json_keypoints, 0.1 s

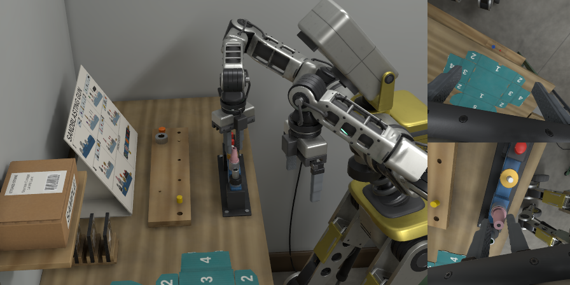R 344 -182 157, 0 0 -100, -97 -24 0, 25. L 350 270 355, 0 0 -100, 0 100 0, 110. Camera 891 1368 1244, -25 -80 -55, -95 32 -3
{"right": {"points": [343.2, -182.0, 277.4, 365.5, -176.4, 157.5, 321.7, -187.5, 157.3]}, "left": {"points": [350.0, 269.9, 475.1, 349.9, 335.0, 355.1, 350.0, 205.0, 355.1]}}

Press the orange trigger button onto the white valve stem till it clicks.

{"right": {"points": [346.6, -191.7, 307.2, 368.6, -185.1, 187.3, 325.3, -198.0, 187.1]}, "left": {"points": [349.9, 269.9, 475.1, 349.9, 334.9, 355.1, 349.9, 204.9, 355.1]}}
